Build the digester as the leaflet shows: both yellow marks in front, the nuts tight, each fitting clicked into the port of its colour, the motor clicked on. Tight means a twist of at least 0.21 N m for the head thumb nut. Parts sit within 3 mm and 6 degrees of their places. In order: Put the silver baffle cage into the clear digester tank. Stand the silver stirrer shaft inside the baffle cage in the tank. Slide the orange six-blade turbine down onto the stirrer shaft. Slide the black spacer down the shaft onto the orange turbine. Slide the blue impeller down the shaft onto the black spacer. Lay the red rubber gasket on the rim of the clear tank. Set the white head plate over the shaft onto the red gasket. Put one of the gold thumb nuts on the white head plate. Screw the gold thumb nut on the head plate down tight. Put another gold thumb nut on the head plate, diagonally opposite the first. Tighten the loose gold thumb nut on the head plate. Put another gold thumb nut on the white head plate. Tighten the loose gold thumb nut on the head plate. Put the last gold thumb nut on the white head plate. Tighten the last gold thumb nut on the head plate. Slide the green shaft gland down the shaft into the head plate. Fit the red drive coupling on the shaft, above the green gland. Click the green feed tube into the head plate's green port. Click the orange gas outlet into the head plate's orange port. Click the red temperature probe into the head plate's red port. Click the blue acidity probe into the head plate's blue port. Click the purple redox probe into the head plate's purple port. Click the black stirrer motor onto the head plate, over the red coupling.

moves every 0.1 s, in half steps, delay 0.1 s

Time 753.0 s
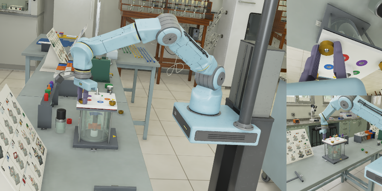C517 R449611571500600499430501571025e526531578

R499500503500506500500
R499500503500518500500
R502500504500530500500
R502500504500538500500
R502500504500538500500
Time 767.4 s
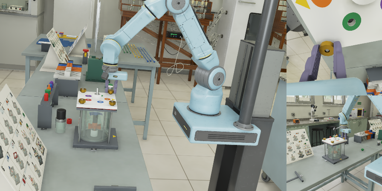C517 R472610609500600499400500499025e533503610

R500496515500612500500
R502496514499612498500
R506496513499614498500
R507496510500612500500
R509496509500610500500
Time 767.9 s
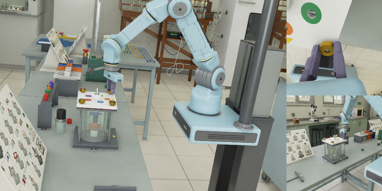C517 R474610612500600499451501587025e535506599

R507496506500592500500
R504496505500568500500
R502496504498538501500
hold
hold
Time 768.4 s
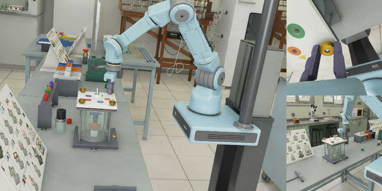C517 R475610612500600499513501599025e537510590

R497496503500500500513
hold
hold
hold
hold
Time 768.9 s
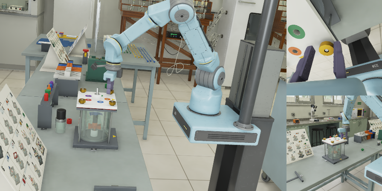C517 R475609613499600499513501599038e537510590

R502502504500492500500
R501502506500482500500
R495502504500460500500
R492500502500434500500
R488500497500410500500
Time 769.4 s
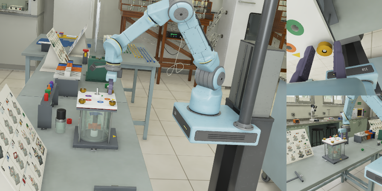C517 R475610614500600499490501599038e537509592

R486500493500394500500
R486500489500388500500
R488498488500386500500
R491498486500386500500
R495500485500386500500
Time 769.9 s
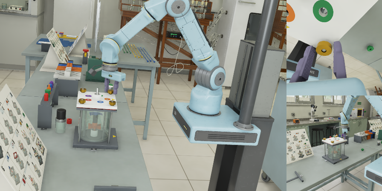C517 R471610611500600499410500544038e533505604

R499500483500388500500
R501498484501388502500
R506500484500388500500
R508500485500386500500
R510500489500388500500
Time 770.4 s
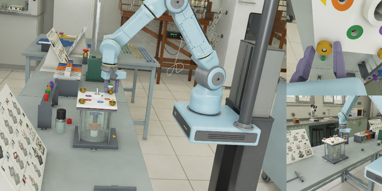C517 R472610607500600499419500441038e531503613

R515500491500388500500
R517500494500386500500
R516500497500388500500
R516500501500390500500
R516500506500388500500
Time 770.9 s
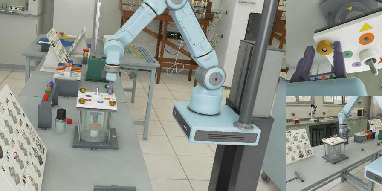C517 R475609605500600499513499401038e531501622

R515500508500388500500
R513500509498386501500
R510500513498388501500
R508500516501388502500
R503500516501386502500
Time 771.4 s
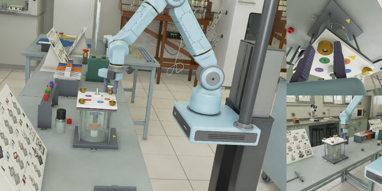C517 R479609608500600499593500464038e530500633

R501500517500386500500
R497500517500388500500
R493502514500392500500
R490500511500394500500
R488500512500394500500
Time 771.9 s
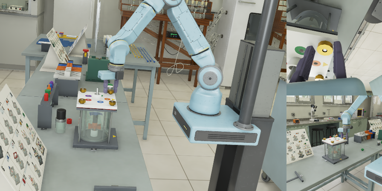C517 R478609612500600499577501564038e528501644

R489500510500404500500
R488500503500422500500
R490502498500446500500
R495502494500470500479
R499502494500488500500
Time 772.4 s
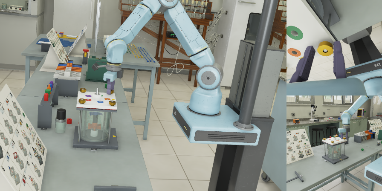C517 R475609613499600499515501599038e525505653

hold
hold
hold
hold
hold
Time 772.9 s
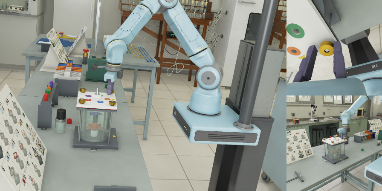C517 R475610613499600499513501599028e524505653

hold
hold
hold
hold
R502500499500516500500
R504500498500540500500
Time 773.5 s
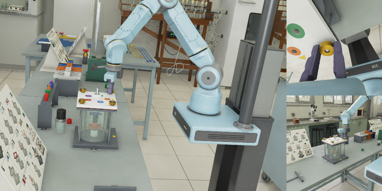C517 R475610613499600499513501599025e524505653

R505500497499570498500
R509500496499594498500
R507500492500606500500
R507500490500610500500
R504500489500610500500
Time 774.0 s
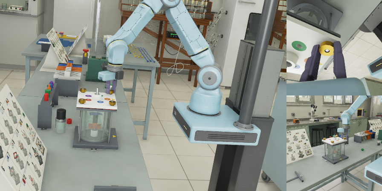C517 R477610612500600499573501568025e527502646

R501500488500608500500
R499500487500610500500
R497500488500612500500
R492498488500610500500
R490498489500610500500
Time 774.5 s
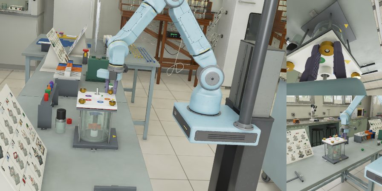C517 R478610609500600499596500470025e530500635

R490498492500608500500
R488498492500610500500
R485498496499610498500
R484498499499610498500
R485498500500608500500
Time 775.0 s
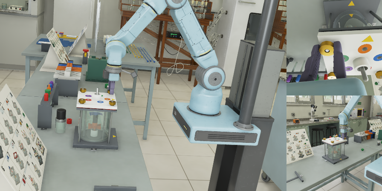C517 R476610606500600499521499402025e531500625

R485500505500608500500
R485500507500610500500
R486500509500610500500
R490500511500610500500
R492500512500608500500
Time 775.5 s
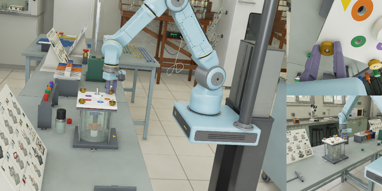C517 R473610607500600499426499433025e532502615

R495500513500610500500
R498500514500610500500
R500500513499610498500
R501500513499608498500
R506500513499610498500
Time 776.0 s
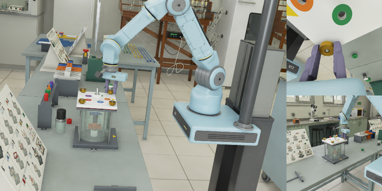C517 R472610610500600499405500530025e533504605

R507500510499610498500
R509500509499610498500e509512463
R510500507499608498500
R511500504499594498500
R507500501499570498500
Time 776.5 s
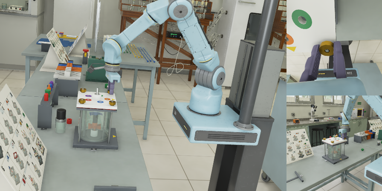C517 R474610612500600499478501598025e536508594

R504500500500542500500
R500500500500516500500
R500500500
hold
R500500500500500500513
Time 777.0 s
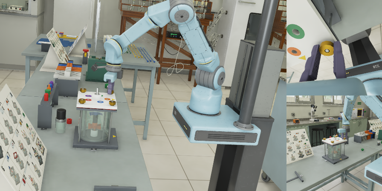C517 R476610612500600499513501599025e537510589

hold
R500500500
hold
hold
R500500504500494500500
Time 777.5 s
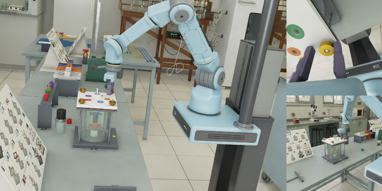C517 R475610613499600499513501599038e537510590

R500500509500486500500
R495500509500464500500
R490500502500438500500
R488500497500414500500
R486498493500396500500
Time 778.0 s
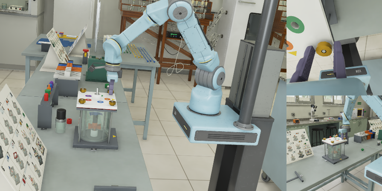C517 R474610614500600499477501597038e536508594

R485498492500388500500
R488500488501388502500
R491500486501390502500
R495498485500390500500
R497500484500386500500
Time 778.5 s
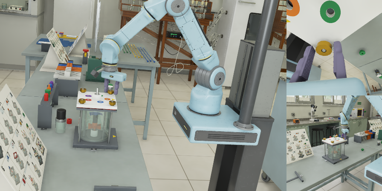C517 R471610611499600499404500528038e533505605

R501500482500388500500
R505498482500388500500
R508500485500388500500
R510500489500388500500
R514500491500386500500
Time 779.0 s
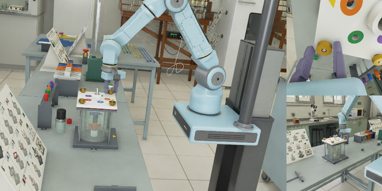C517 R472610606500600499430499429038e531502615

R517500494501386502500
R516500497501388502500
R515500500500388500500
R517500503500388500500
R517500508500388500500
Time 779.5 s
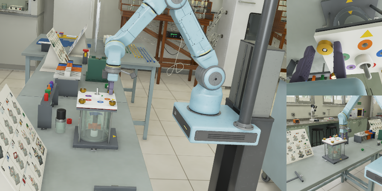C517 R476610605500600499530499405038e531500624

R514500511500388500500
R510500513500386500500
R507500515500386500500
R503500516500388500500
R501500517500390500500
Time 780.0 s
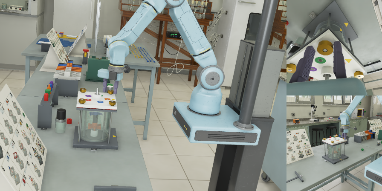C517 R479610609500600499598500481038e530500635

R499500516500390500500
R494500516500390500500
R491500513498392501500
R487500510498392501500
R488500508500402500500
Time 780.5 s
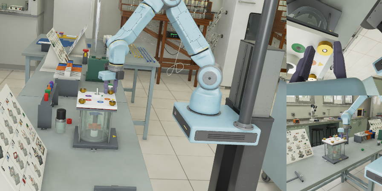C517 R478610613500600499565501576038e527502647

R489502505500420500500
R491502500500440500500
R493500494500466500500
R497500493500486500479
hold
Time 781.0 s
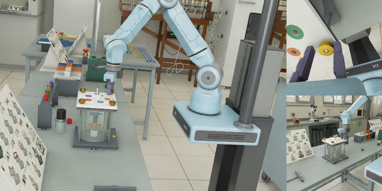C517 R475610613500600499513501599038e524505653

hold
hold
hold
hold
R502502499500512500500
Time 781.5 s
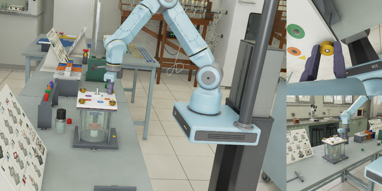C517 R475610613500600499513501599025e524505653

R504502498500536500500
R507502497500564500500
R509502496500588500500
R510502493500604500500
R508502490500612500500
